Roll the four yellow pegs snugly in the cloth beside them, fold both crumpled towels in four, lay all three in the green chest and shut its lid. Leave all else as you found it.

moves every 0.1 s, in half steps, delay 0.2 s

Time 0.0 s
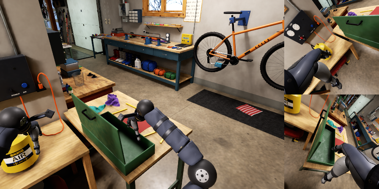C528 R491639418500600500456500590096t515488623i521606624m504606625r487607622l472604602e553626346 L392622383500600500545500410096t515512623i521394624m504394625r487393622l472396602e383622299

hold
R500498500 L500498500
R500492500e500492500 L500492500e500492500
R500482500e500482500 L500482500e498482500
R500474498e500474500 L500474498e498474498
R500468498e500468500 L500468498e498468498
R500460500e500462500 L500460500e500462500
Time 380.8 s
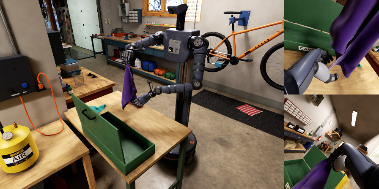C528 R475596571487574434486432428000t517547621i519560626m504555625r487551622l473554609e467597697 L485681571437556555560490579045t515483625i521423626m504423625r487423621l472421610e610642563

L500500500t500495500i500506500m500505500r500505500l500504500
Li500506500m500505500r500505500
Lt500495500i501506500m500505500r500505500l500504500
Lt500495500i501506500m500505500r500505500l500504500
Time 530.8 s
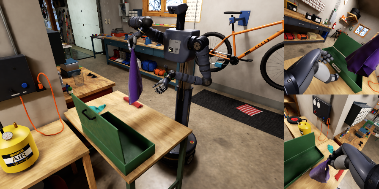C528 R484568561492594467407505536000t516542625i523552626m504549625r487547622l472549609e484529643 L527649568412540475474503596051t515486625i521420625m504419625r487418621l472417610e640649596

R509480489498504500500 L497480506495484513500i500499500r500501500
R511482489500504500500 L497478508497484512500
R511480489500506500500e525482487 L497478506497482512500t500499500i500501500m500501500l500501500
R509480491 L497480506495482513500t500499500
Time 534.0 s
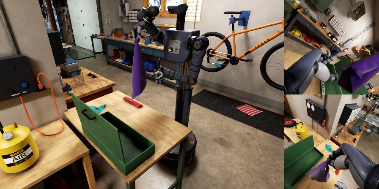C528 R492551552488594468412505547000t516542625i523552626m504549625r487547622l472549609e503519632 L524629571429505430430495571048t515484625i521422625m504422625r487421622l472420609e613651607

hold
hold
hold
hold
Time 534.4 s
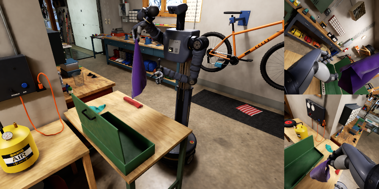C528 R492551552488594468412505547000t516542625i523552626m504549625r487547622l472549609e503519632 L524629571429505430430495571048t515484625i521422625m504422625r487421622l472420609e613651607

hold
hold
hold
hold
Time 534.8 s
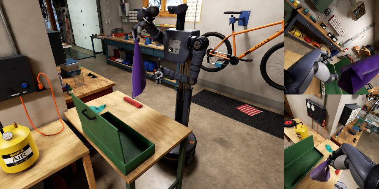C528 R492551552488594468412505547000t516542625i523552626m504549625r487547622l472549609e503519632 L524629571429505430430495571048t515484625i521422625m504422625r487421622l472420609e613651607

hold
hold
hold
hold
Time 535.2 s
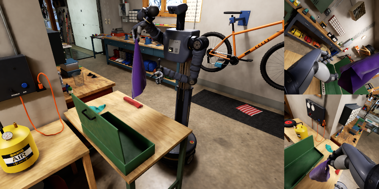C528 R492551552488594468412505547000t516542625i523552626m504549625r487547622l472549609e503519632 L524629571429505430430495571048t515484625i521422625m504422625r487421622l472420609e613651607

hold
hold
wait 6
L496500496e493498491
L491500491e485498477
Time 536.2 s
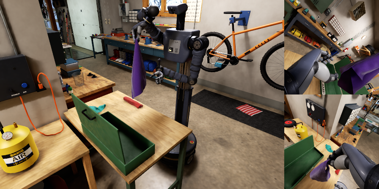C528 R492551552488594468412505547000t516542625i523552626m504549625r487547622l472549609e503519632 L524629571429505430430495571048t515484625i521422625m504422625r487421622l472420609e613651607

L482498482e474498465
L473498475e465496456
L466496469e460492450
L462496468e458490450
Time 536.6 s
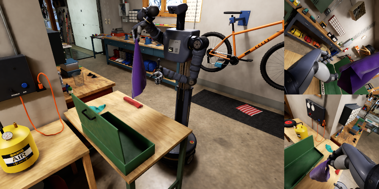C528 R492551552488594468412505547000t516542625i523552626m504549625r487547622l472549609e503519632 L521629568429505430430495571048t515484625i521422625m504422625r487421622l472420609e608651600

L462496466500498500500e460490462
L464496466e464488468
L466496469e469488473
L469496473e476490481
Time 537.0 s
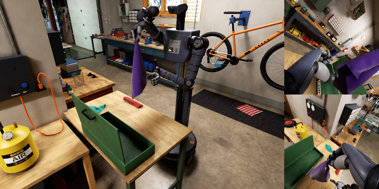C528 R492551552488594468412505547000t516542625i523552626m504549625r487547622l472549609e503519632 L513628561430505429429495570048t515484625i521422625m504422625r487421622l472420609e600648591

L478498482e480492484
L487498489e488494483
L495500494
hold
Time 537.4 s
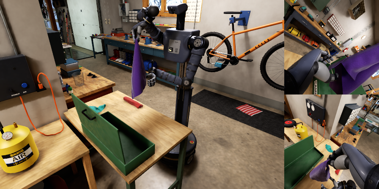C528 R492551552488594468412505547000t516542625i523552626m504549625r487547622l472549609e503519632 L508628556430505429429495570048t515484625i521422625m504422625r487421622l472420609e595646587

hold
hold
L502498500t500495500i500505500m500505500r500505500l500504500
L502498498500502498500
Lt500495500i500505500m500505500r500505500l500504500
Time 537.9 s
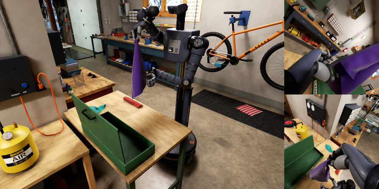C528 R492551552488594468412505547000t516542625i523552626m504549625r487547622l472549609e503519632 L507628556430505429429495570046t515483625i521423625m504423625r487422622l472421609e595646587

Lt500496500i500505500m500505500r500505500l500504500
Lt500496500i500505500m500505500r500505500l500504500
Lt500495500i500505500m500505500r500505500l500504500
Lt500495500i500505500m500506500r500505500l500505500
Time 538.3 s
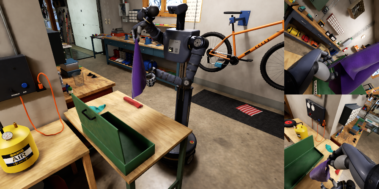C528 R492551552488594468412505547000t516542625i523552626m504549625r487547622l472549609e503519632 L507628555429505430430496571035t515478625i521429625m504429626r487428622l472426609e596646586

Lt500495500i500505500m500506500r500505500l500505500
Lt500495500i500505500m500506500r500505500l500505500
Lt500495500i500505500m500506500r500505500l500506500
Lt500495500i500505500m500506500r500505500l500506500
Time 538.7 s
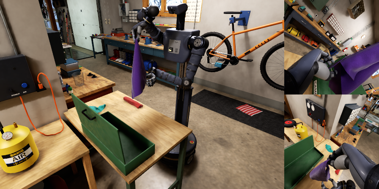C528 R492551552488594468412505547000t516542625i523552626m504549625r487547622l472549609e503519632 L507628555429505430430496571021t515472625i521436625m504437626r487435622l472432610e596646586

Lt500495500i500505500m500506500r500505500l500506500
Lt500495500i500505500m500506500r500505500l500506500
Lt500494500i500506500m500506500r500505500l500506500
Lt499494500i500506500m500506500r500505500l500506500
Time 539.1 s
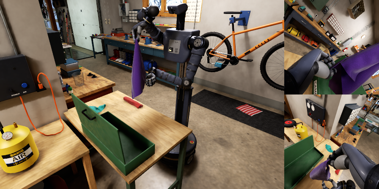C528 R492551552488594468412505547000t516542625i523552626m504549625r487547622l472549609e503519632 L507628555429505430430496571008t516466625i521442626m504444626r487442622l472440610e596646586

Lt499494500i500506500m500506500r500505500l500506500
Lt500494499i500506499m500506499r500506500l500506500
Lt500492499i500507498r500506500l500506500
Lt500494499i500504499m501503499r500505500
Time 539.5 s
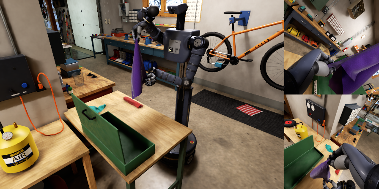C528 R492551552488594468412505547000t516542625i523552626m504549625r487547622l472549609e503519632 L507628555429505430430496571000t515462625i521447626m503450626r487448622l472447610e596646586

Lt502484494i499509496m501505497
Lt503473488i498516493m501509495
Lt505465482i497520491m501512493
hold
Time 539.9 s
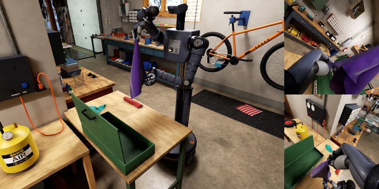C528 R492551552488594468412505547000t516542625i523552626m504549625r487547622l472549609e503519632 L507628555429505430430496571000t514461625i522448626m504450626r487453622l472451610e596646586

Lt505469484i494515493
Li496517492
Lm499511494
hold
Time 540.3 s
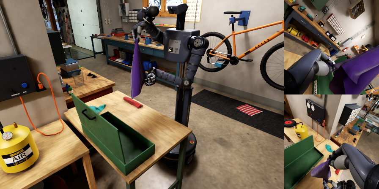C528 R492551552488594468412505547000t516542625i523552626m504549625r487547622l472549609e503519632 L507628555429505430430496571000t515457624i522449626m506451626r487453622l472451610e596646586

hold
hold
hold
hold
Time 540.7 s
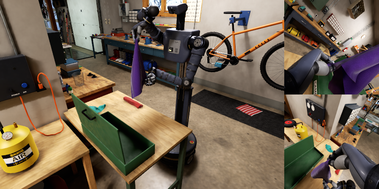C528 R492551552488594468412505547000t516542625i523552626m504549625r487547622l472549609e503519632 L507628555429505430430496571000t515457624i522449626m506451626r487453622l472451610e596646586

hold
hold
hold
R500502502500498500500 L504500500500502498500
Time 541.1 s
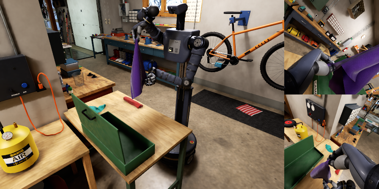C528 R492551552488594468412505547000t516542625i523552626m504549625r487547622l472549609e503519632 L507628555429505430430496571000t515457624i522449626m506451626r487453622l472451610e596646586

R498506504500496502500 L508500497502504496500
R495512507502492504500 L513498494501510492500
R493520511504488504500 L519498490501514488500
R493524513504484504500 L525498487500516486500
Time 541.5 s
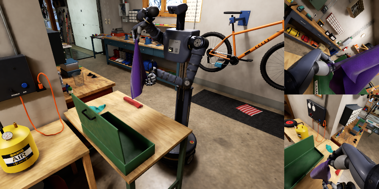C528 R491553553488594468410503543000t516542625i523552626m504549625r487547622l472549609e502519634 L509628555426509434433498574000t515457624i522449626m506451626r487453622l472451610e599647585

R493526513505484506500 L527498485500516484500
R493528513505484506500 L525498485500518482500
R493528513505484506500 L525498485500518482500e546494461
R493528513505484506500 L524498483500518484500t504470485
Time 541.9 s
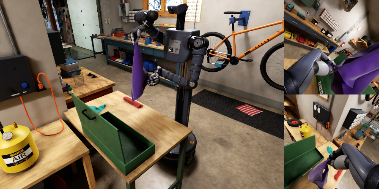C528 R490558555488595470406499533000t516543625i523552626m504549625r487547622l472549609e496520638 L514628552420518442442505581000t515456624i522449626m506451626r487453622l472451610e608648579

R493528513505484506500 L524498483500518484500
R495530513505484506500 L524498483500518484500
R495530513505484506500e484502518 L523498485500520484500i497520491
R495530513506484503500e486502518 L522498483500518484500
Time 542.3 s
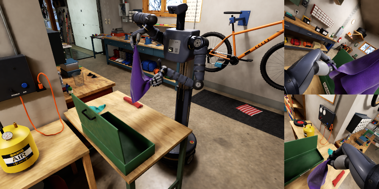C528 R489565558488595471403494522000t516543625i523552626m504549625r487547622l472549609e491521642 L519628549416528454455511589000t515456624i522448626m506450626r487453622l472451610e619645571

R497530510507482505500 L522496481500518482500
R497532510505482506500 L522498481502518482500
R499534510505484506500 L522498481502518484500
R499534508505484506500 L520498482500518484500e541466455
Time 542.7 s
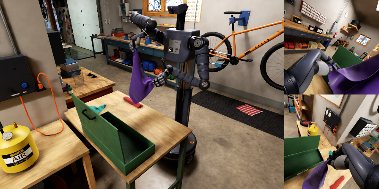C528 R488572560487596474401489508000t516543625i523552626m504550625r487547622l472549609e488522645 L524628546415540466469515594000t515456624i522449626m506450626r487453622l472451610e628641562

R499532508505484506500 L520496482500518484500
R501532508504484504500 L520498480500518482500
R501534508504484504500 L520498480500518482500
R503536506505484506500 L518498482500520484500
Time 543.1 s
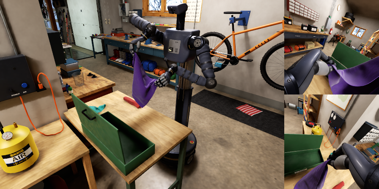C528 R488579562487596475401485496000t516543625i523552626m504550625r487547622l472549609e485524647 L528628542417551478485518597000t515456624i522449626m506450626r487453622l472451610e637634553

R503536506505484506500 L518498480502518484500
R504536504503486506500e494506503 L520498480502518484500
R504536504503486506500 L520498478500518482500
R506536503503486506500 L518498478496516482500
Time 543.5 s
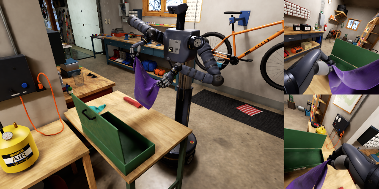C528 R488587563486596477403482484000t515543625i523552626m504550625r487547622l472549609e483527648 L532628538421561490501517598000t515456624i522449626m506450626r487453622l472451610e645624545

R505536506503488506500 L516498480492514485500
R502522504500494504500 L509500489495508490500
hold
hold
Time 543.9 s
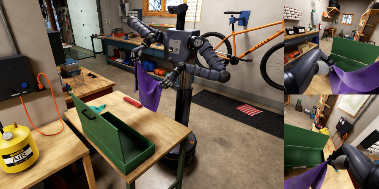C528 R489594564484596477405478476000t515543625i523552626m504550625r487547622l472549609e481529647 L536628534427569495512520597000t515456624i523449626m506450626r487453622l472451610e650615540

hold
hold
hold
R502516502500494502500 L507500491493506493500
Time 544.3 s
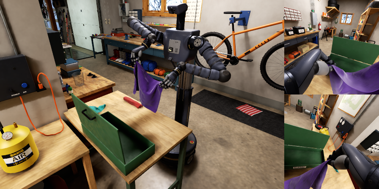C528 R489594564484596477405478476000t515543625i523552626m504550625r487547622l472549609e481529647 L536628534428569495512520597000t515456624i523449626m506450626r487453622l472451610e650615540

R504534504503490506500 L514502484486510485500e516464482
R505542506503488506500 L516504480486512481500
R507540505501486506500e497512494 L516506478486512483500
R505542506501486506500 L516506478486512483500
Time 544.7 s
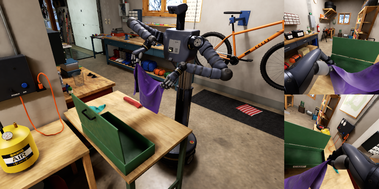C528 R490600565482596477408476470000t515543625i523552626m504550625r487547622l472549609e480531647 L538629532433574494520526595000t515456624i523449626m506450626r487453622l472451610e653610537

R507542505503488506500 L516508480486512483500
R507542505503488506500 L514510480486510483500
R507542505501486506500 L514512478486510481500
R507544505501486506500e499516490 L514512478486512481500
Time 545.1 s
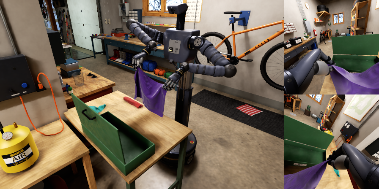C528 R491610566480595476413472460000t515543625i523551626m504550625r487547622l472549609e479535645 L542631526444582490533533589000t515456624i523449626m506450626r487453622l472451610e657603536

R505544506503488506500 L514512478486512483500
R507544505503488506500 L514514478484512484500
R509546505503488506500e487540491 L516516478484512484500
R507548505501488506500e483550494 L514516478486512483500
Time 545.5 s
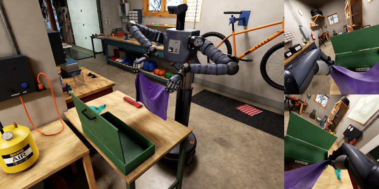C528 R492618567478595476418469453000t515543625i523551626m504550625r487547622l472549609e479539643 L545634522453587486543537582000t515456624i523449626m506450626r487453622l472451610e659598535

R505546506501488506500e489542493 L512516477486512483500
R505546506503488506500e495534490 L512518477486510481500
R509548505503486506500e493544493 L514518476486510481500
R509550505501486506500e488554499 L514518476486512483500
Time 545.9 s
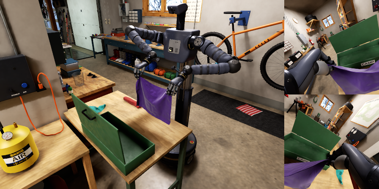C528 R494630568476594475425466444000t515543625i523551626m504550625r487547622l472549609e476548641 L549639516464591480556538573000t515456624i523449626m506450626r487453622l472451610e660595534

R509548507501488506500e490548499 L514518476486512483500
R507544507501488506500 L510518479486510485500
R507540505501490506500e498540496 L508516481488510485500
R504530504502492504500e492538505 L507512487491508489500
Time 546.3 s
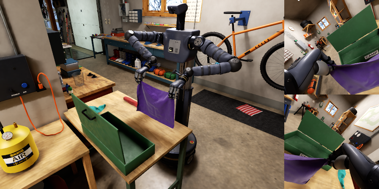C528 R495640569474593473432463437000t515543625i523551626m504550625r487547622l472549609e474558641 L552643511473592473567538564000t515455624i523449626m506450626r487453622l472451610e661593534

R502518502e491528509 L505506491493504495500
R502508500500498500500 L502502496
L502502500500500498500
hold
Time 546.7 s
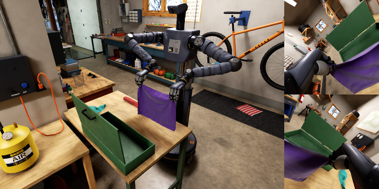C528 R496644569474593473434463435000t515543625i523551626m504550625r487547622l472549609e473564641 L553644509476592470570538561000t515455624i523449626m506450626r487453622l472451610e661593534

L500498500
hold
hold
hold
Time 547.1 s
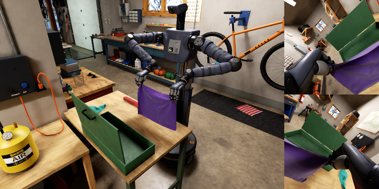C528 R496644569474593473434463434000t515543625i523551626m504550625r487547622l472549609e473564641 L553644509477593470570537561000t515455624i523449626m506450626r487453622l472451610e661593534

hold
hold
hold
hold
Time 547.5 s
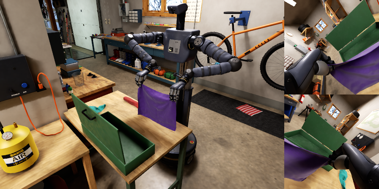C528 R496644569474593473434463434000t515543625i523551626m504550625r487547622l472549609e473564641 L553644509477593470570537561000t515455624i523449626m506450626r487453622l472451610e661593534

hold
hold
hold
hold
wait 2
